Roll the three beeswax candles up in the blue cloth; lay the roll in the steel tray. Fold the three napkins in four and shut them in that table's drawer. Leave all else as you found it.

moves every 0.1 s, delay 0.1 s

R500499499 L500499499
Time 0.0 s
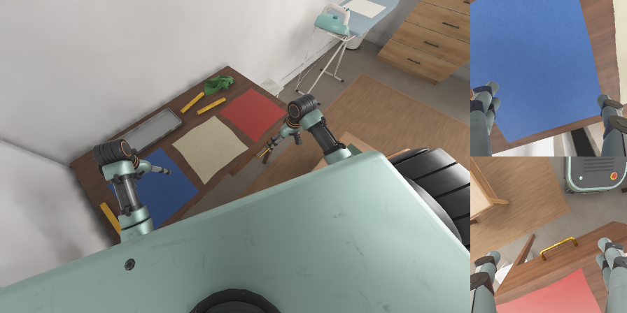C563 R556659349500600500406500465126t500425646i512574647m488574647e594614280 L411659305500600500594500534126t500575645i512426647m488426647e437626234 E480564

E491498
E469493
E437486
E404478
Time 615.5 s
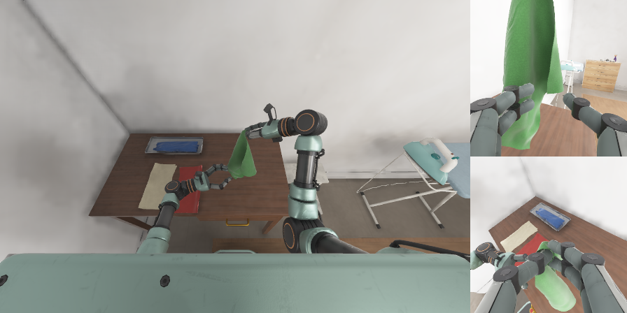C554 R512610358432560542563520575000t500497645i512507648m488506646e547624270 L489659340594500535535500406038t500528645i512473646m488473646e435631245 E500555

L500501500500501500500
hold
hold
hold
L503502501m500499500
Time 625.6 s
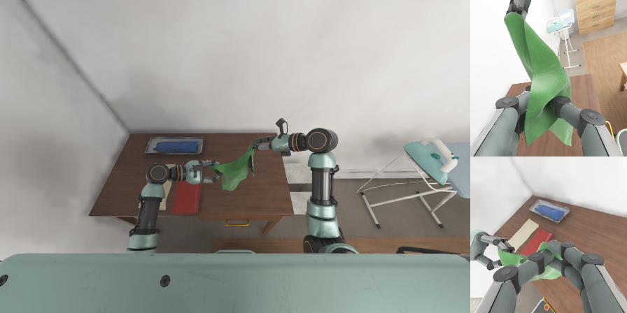C554 R521620348430559541568535565000t500497645i512507648m488506646e563629257 L483638333584543532513542410000t500505646i512497647m488495647e430630236 E500555

R503509492497502502500 L491492502506498509500
R503509492497502502500 L492492504506499509500
R503509492497502502500 L492492505505499509500t500484492
R503509491497503502500 L492493505505499509500
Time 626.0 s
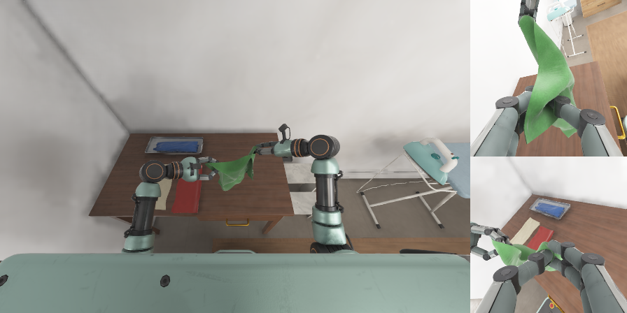C554 R523623345430558541569540561000t500497645i512507648m488506646e566629252 L479634335577552538509550414000t500505646i512497647m488495647e430630237 E500555

R503509491497503502500 L492493506506499508500
R502509491498502502500 L492493506506499508500
R502509492498502502500 L493493506505498508500
R502508493497502502500 L494494506504498507500
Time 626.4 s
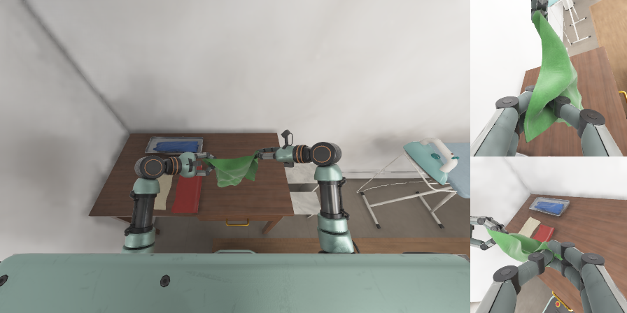C554 R524627342430558541569544557000t500497645i512507648m488506646e570629247 L477631338570557543504557418000t500505646i512497647m488495647e432631240 E500555

R502507494 L495495505503499506500
R501506495499501501500 L495496503503499505500
L496498501
L498500499501500501500
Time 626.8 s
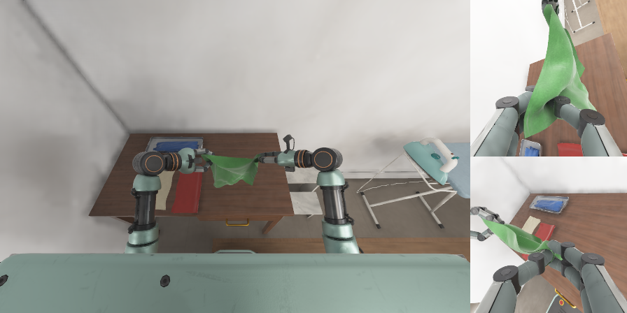C554 R526629340429557541570547554000t500498645i512507648m488506646e572629244 L475629340564560547501561421000t500504646i512497647m488495647e434631241 E500555

hold
hold
R499501499
hold
